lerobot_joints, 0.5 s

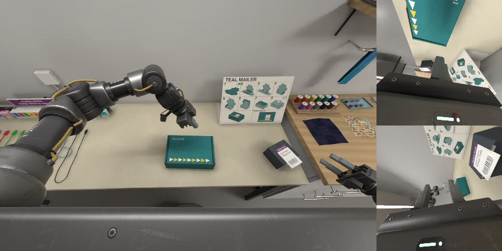R joints -11 62 -44 47 83 69 24, 344 -584 218, 74 67 -2, -1 -1 -100, 44. L joints 72 15 -79 92 -68 -8 69, 502 -33 243, -1 -50 -87, 100 -3 0, 0. Torso joints 939. Base. Head 0 55. Camera 122 0 784, 57 0 -82, 0 -100 0
{"right_j1.pos": -11.0, "right_j2.pos": 61.9, "right_j3.pos": -44.3, "right_j4.pos": 47.1, "right_j5.pos": 82.9, "right_j6.pos": 68.6, "right_j7.pos": 24.3, "right_grip.pos": 40, "left_j1.pos": 71.5, "left_j2.pos": 14.9, "left_j3.pos": -79.0, "left_j4.pos": 92.4, "left_j5.pos": -67.8, "left_j6.pos": -8.2, "left_j7.pos": 68.7, "left_grip.pos": 0, "t1.pos": 939.0, "forward.pos": 0.0, "left.pos": 0.0, "turn_left.pos": 0.0, "pan.pos": 0.0, "tilt.pos": 55.0}

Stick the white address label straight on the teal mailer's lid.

{"right_j1.pos": -11.0, "right_j2.pos": 61.4, "right_j3.pos": -43.5, "right_j4.pos": 46.5, "right_j5.pos": 82.9, "right_j6.pos": 69.4, "right_j7.pos": 24.6, "right_grip.pos": 40, "left_j1.pos": 71.4, "left_j2.pos": 15.0, "left_j3.pos": -79.0, "left_j4.pos": 92.4, "left_j5.pos": -67.7, "left_j6.pos": -8.3, "left_j7.pos": 68.5, "left_grip.pos": 0, "t1.pos": 884.7, "forward.pos": 0.0, "left.pos": 0.0, "turn_left.pos": 0.0, "pan.pos": 0.1, "tilt.pos": 55.0}
